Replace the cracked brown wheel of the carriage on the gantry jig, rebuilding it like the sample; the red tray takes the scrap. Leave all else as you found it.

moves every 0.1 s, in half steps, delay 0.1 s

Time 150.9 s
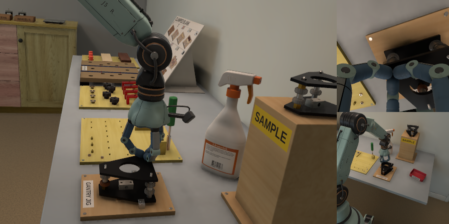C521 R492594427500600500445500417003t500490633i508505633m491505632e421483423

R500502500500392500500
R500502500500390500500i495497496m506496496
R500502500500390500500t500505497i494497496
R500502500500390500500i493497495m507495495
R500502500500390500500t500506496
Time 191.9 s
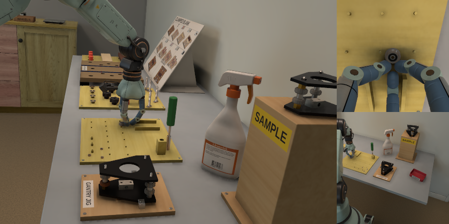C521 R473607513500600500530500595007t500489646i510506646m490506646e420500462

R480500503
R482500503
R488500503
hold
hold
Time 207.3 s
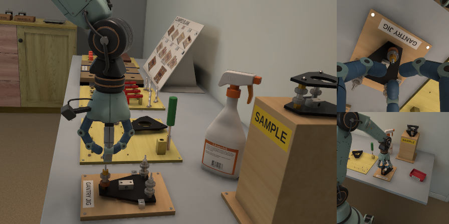C521 R472587412500600500480500598020t500482633i516509633m484509632e404471419

R500524500500544500500
R500530500500558500500
R500532500500554500500
R498532500500540500500
R498528500500522498500
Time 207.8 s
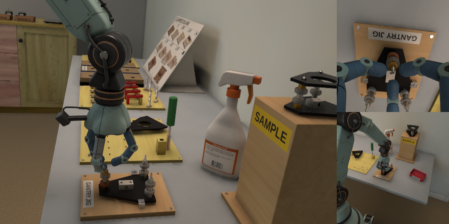C521 R472594412500600500522500597021t500482633i516509633m484509632e408473419

R500524500t500505500i496498500m504498500
R500514500
Rt500505500i496497500m504498500
R500498500500500500500t500505500i496497500m504497500
Rt500504500i496497500m504497500
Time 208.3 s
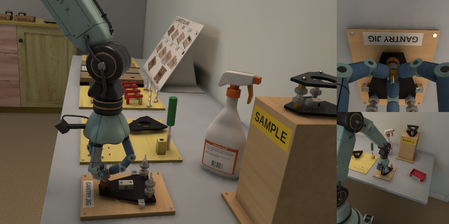C521 R472598412500600500528500596012t500487633i512507633m488507632e410475419

Rt500499500i495498500m504497500
Rt500501498i497499498m503499498
Rt500504496i494497495m505497495
R500502500t500507495i492496493m508496493
Ri493496494
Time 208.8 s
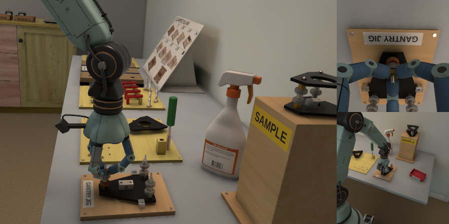C521 R472598412500600500529500596008t500488632i510506633m489506632e410475419

hold
Rt500505497m507496495
hold
hold
R500488500
R500476500
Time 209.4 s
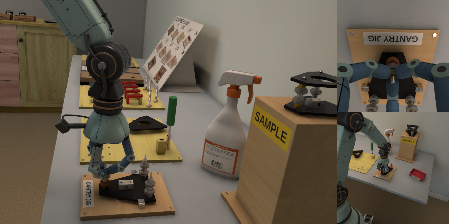C521 R472598412500600500528500596007t500488632i510505632m490506632e410475419

R500470500
R502468504
R503474522
R506488546
R509508568
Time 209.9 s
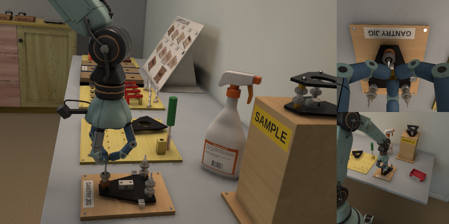C521 R472591416501600500529500596007t500488632i510505632m490506632e406472419

R511526582
R512534588
R512534590
R512532588
R512534586
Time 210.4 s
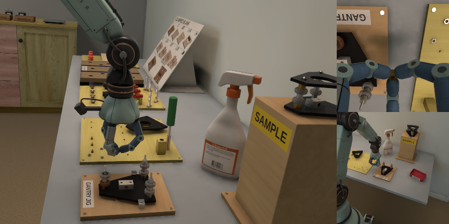C521 R475598438500600499529500596007t500488632i510505632m490506632e411476427

R511536580
R509538568
R506538540
R503536514
R500526502
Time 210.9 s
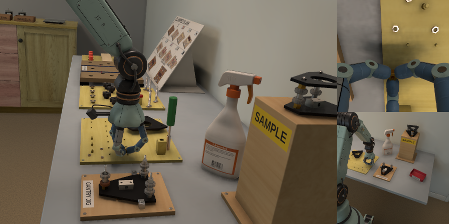C521 R477608455500600500529500596007t500488632i510505632m490506632e419484435

R500516500
hold
hold
hold
Rt500503499i497498498m503498498
Rt500501500i499500500m501500500
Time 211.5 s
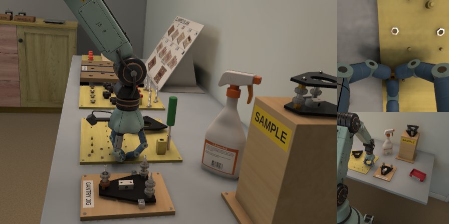C521 R477611455500600500529500596007t500488632i510505632m490506632e421486436

Rt500498500i502501500m498501500
Rt500496500i503502500m496502500
Rt500496499i503502499
hold
Rt500498500i502501500
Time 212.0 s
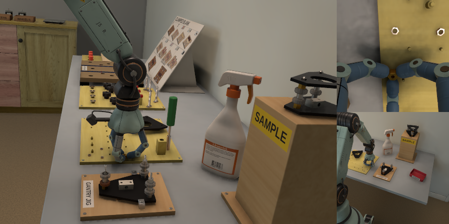C521 R477611455500600500529500596014t500485632i513507632m487507632e421486436

Rm499501500
R500494500i501501501
R500482500
R498470490t500494500i506504500m494503500
R497458474
R494454452i505503500
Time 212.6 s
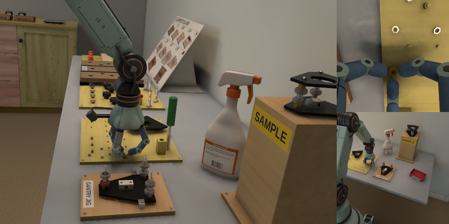C521 R477608454500600500528500596020t500482632i516509633m484509632e419484435

R489456428
R488460412
R488462406
R488464408
R486464407
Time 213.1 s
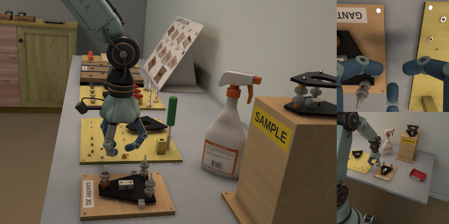C521 R475596435501600501528499596031t500477632i520512632m479511632e410476426

R488472414
R491486424
R494504444
R497518472
R498520492
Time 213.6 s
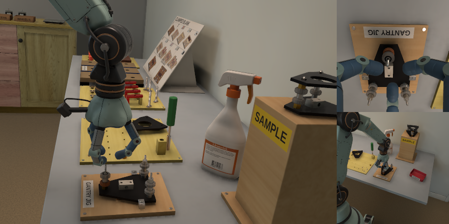C521 R472591413501600501529499596031t500477632i520512632m479511632e406472419

hold
hold
hold
R500508500
R500520500
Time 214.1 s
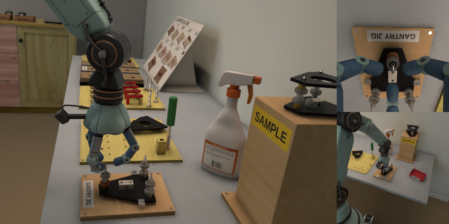C521 R472593412500600500528500596031t500477632i520512632m479511632e407473419

R500526500
R500528500
R500526500
R500520500
R500512500
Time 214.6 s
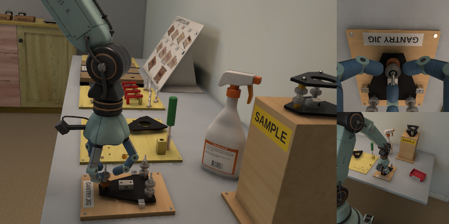C521 R472600412500600500529500596031t500477632i520512632m479511632e411475419

hold
hold
Rt500506500i496498500m504498500
hold
Ri496497500m504498500
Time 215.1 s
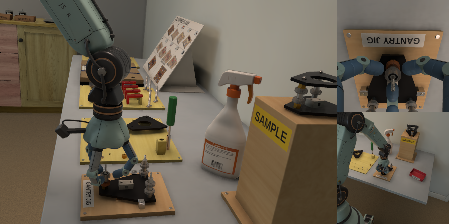C521 R472601412500600500528500596027t500479632i519511633m481511632e412476419

Rt500503500i496497500m504498500
Rt500498500i496497500m504498500
Ri499500500m504498500
Rt500500499i498499498m502499499
Rt500504498i495498496m504498496
Ri495498497m503499497
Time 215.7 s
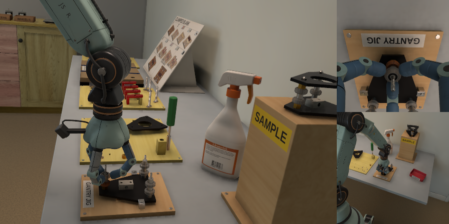C521 R472601412500600500528500596021t500481632i516509633m485508633e412476419

Rt500502499i497498498
Rt500501500m502499499
hold
hold
R500488500m503499499
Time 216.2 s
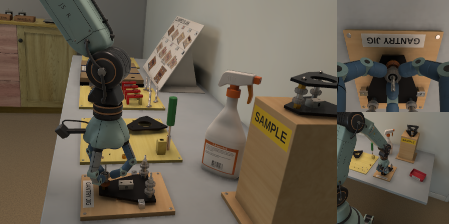C521 R472601412500600500528500596019t500482632i515508632m485508632e412476419

R500478500
R500470500t500502499i496499499
R500468500i496499498
R500464500
R502466504500498502500
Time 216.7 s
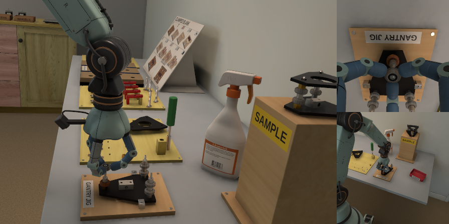C521 R472595412500600500528500596019t500482632i515509632m485508632e408474419

R509478528500492502500m504499498
R514494553500484500500t500502498
R519512573500478500500
R521522581500476500500i496498498
R524526583500476500500t500502499
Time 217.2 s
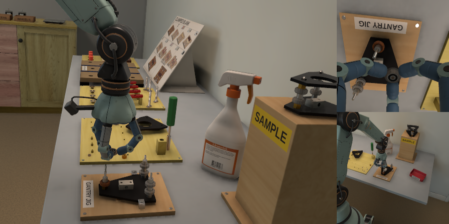C521 R474591423500600500518500598019t500482631i515509632m485508632e408474422

R524528585502476500500
R524528585502476500500
R524528585502476500500
R524526583502476498500
R521526581500476498500
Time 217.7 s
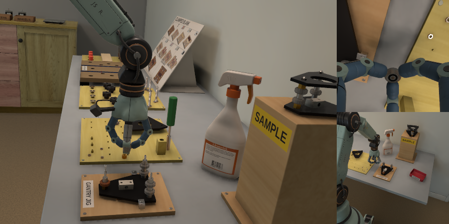C521 R481599446499600500495500600019t500483631i515509632m485509632e416481430

R519530573500478500500
R517536561502482500500
R510536536502488500500
R503532512
R500524502
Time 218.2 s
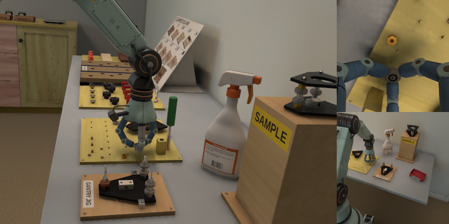C521 R485607463499600499477500597019t500483631i515509632m485509632e424490439

R500514500
R500506500
hold
hold
hold
Rt500501500i498499499m502499499
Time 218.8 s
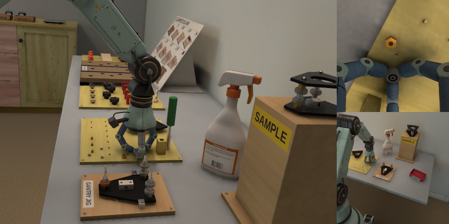C521 R485611464500600500477500597019t500483631i515509632m485509632e425492440

Rt500499500i499500500m501500500
Rt500498500i502501500m498501500
Rt500496500i503502500m497502500
hold
Rt500498500i502501500
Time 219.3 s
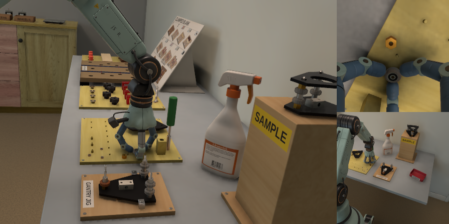C521 R485611464500600500477500597024t500480632i517510632m483510632e425492440

Ri502501500m498501500
Rt500499501m499501500
R500494500
R500482500
R498470490
R493460472
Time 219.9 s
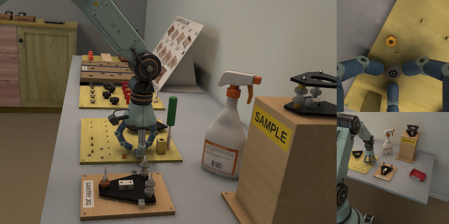C521 R485608463500600500476500597029t500477633i519511632m481511632e424491439

R486460449
R481464425
R476470413t500502500i499499500m501499500
R476472409t500504498i496497498m504498498
R476472407t500501500i499499500m501500500
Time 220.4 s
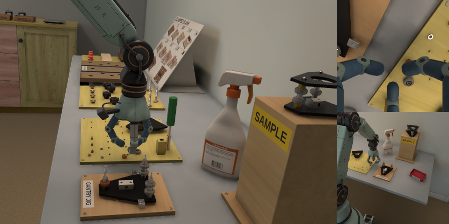C521 R480599445500600500477500597028t500478633i519511632m481511632e417482431

R474470407t500503499i497498498m503498498
R474470407t500499500i500500501m500500501
R474472409t500502499i497498499m503498499
R478482417t500501501i499500501m501500501
R483500433t500501500i499499499m501499499
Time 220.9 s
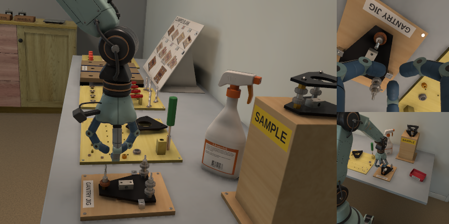C521 R474591420500600500477499597021t500481631i516509631m484509631e408474422

R488514456t500499501i501501501m499501501
R495522480t500501499i498499499m502499499
R498520496t500499501i501501501m499501501
Rt500502499i498499499m502499499
Rt500503499i496498498m504498498
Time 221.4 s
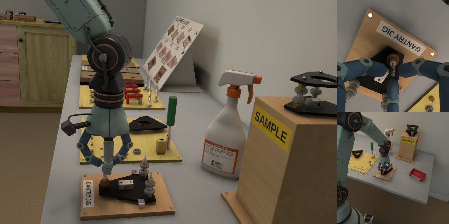C521 R472595412499600500476500597020t500481632i515509632m485509632e408474419

hold
R500502500t500500501i501501502m499501502
R500506500
R500514500
R500522500i502501501
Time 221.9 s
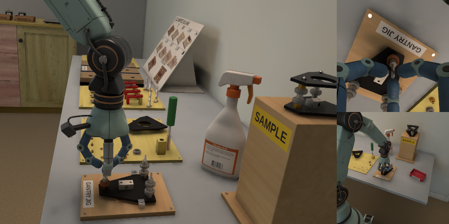C521 R471596412500600500476500597018t500483632i514509632m486509632e409474419

R500528500500500498500m499500500
R500528500
R500524500
R500516500
hold
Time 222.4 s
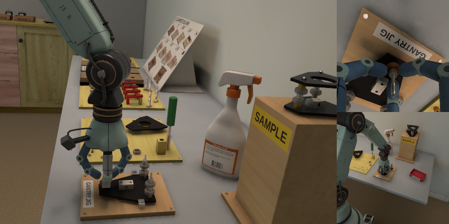C521 R472603412500600500476500597020t500482632i516509633m485509633e413477419

hold
Rt500505500i495497500m504497500
hold
Rm504497500
Rt500504500i495497500m505498500
Rt500504500i495497500m505498500
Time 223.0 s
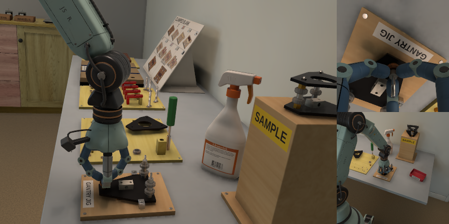C521 R472603412500600500476500597011t500487632i511507633m488507633e413477418

Rt500502500i499499499m501500499
Rt500501498i497498496m503498497
Rt500503497i494496494m506496495
Rt500505495i491495493m509495493
Rt500505497i492496495
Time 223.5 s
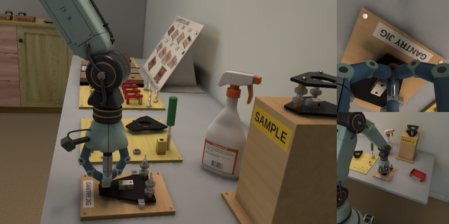C521 R472603412500600500476500597007t500489632i510506632m489506632e413477419

Rm508496495
Rt500504498
hold
hold
R500490500
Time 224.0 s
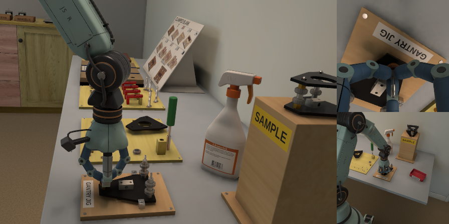C521 R472603412500600500476500597006t500489632i510505632m490505632e413477419

R500478500
R500470500
R500468500
R500468500
R500468502
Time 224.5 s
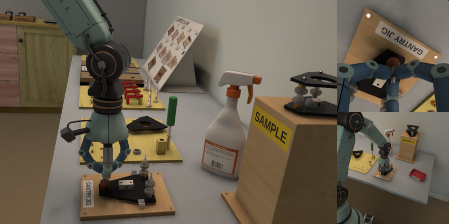C521 R472597412500600500476500597006t500489632i509505632m490505632e409474419

R500466510
R499468522
R498490548
R497512574
R498524586
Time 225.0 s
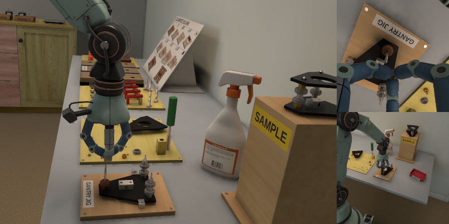C521 R471590418500600500477500597006t500489632i509505632m490505632e405472420

R498526588
R498526588
R496524588
R496524588
R498524588
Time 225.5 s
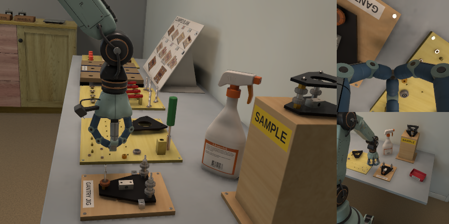C521 R470597442500600499477501597006t500489632i509505632m490505632e408475428

R498526588
R496526584
R495528576
R499530562
R500534538
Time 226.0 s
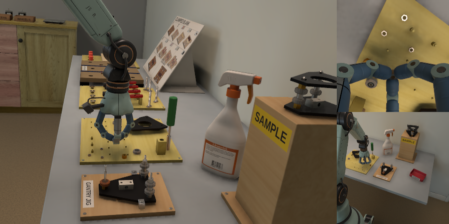C521 R469604465500600499477501597006t500489632i509505632m490505632e413481438

R499534512
R498524500
R500514500
R500506500
hold
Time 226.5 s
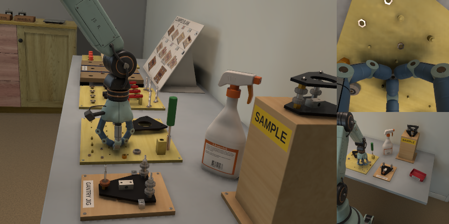C521 R469611470500600500477500597006t500489632i509505632m490505632e417485442

hold
hold
Rt500502499i496498498m504498497
Rt500501500i499500500m501500500
Rt500498500i502501500m498501500
Rt500496500i504502500m496502500
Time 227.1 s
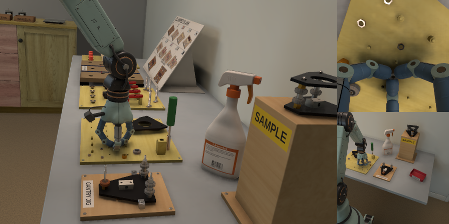C521 R469611470500600500477500597007t500489632i510505633m490505632e417485442

Rt500495499
Rt500497500
Ri502501500m498501500
Rt500499501m499501500
R500496500i501501500
R500488500
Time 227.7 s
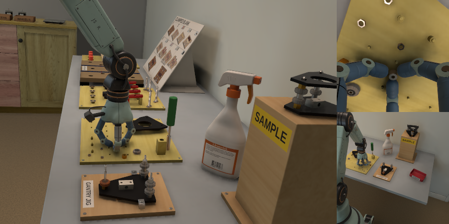C521 R469611470500600500477500597016t500484632i514508633m485508632e417485442

R502474498
R502460496
R499454488
R501456476
R501464474
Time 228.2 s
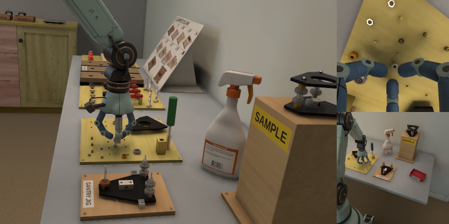C521 R469603469501600500477500597017t500483632i515508633m485508632e413481439

R501476480
R502486490
hold
hold
hold
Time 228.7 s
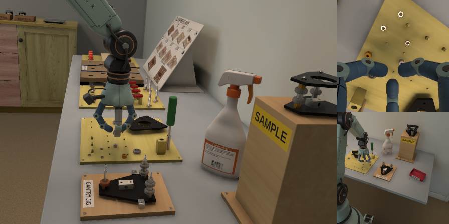C521 R469597464500600500477500597017t500483632i515508633m485508632e410478436

Rt500497502i502501502m498502502
Rt500483511i514508511m486509511
Rt500463516i535520517m465520517
Rt500447513i549528513m451528513
Rt500455505i544526504m456525504
Rt500468498i527516497m473516497
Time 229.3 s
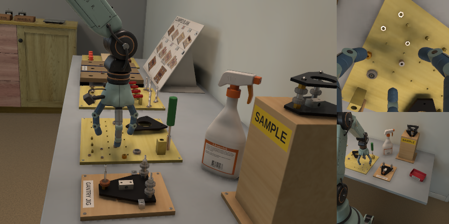C521 R469597464500600500477500597105t500440650i552530651m447530650e410478436

hold
Ri504502498
hold
R500498492t500512500i490494500m510494500
R499496480500498500500t500513500i490494500
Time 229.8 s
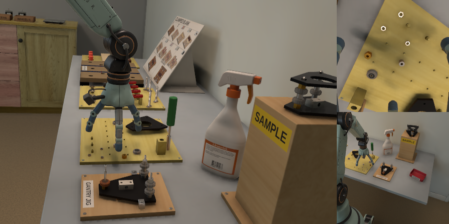C521 R469597464500600500477500597142t500418647i571541647m430541647e410478436

R500492464500496500500i491495500m510494500
R502488448500494500500t500507499i492495499m509495499
R503484438500492500500t500506499i491495499m509495499
R503484432500490500500t500505500i491495500m509495500
R503484432500490500500t500506500i490494500m510494500
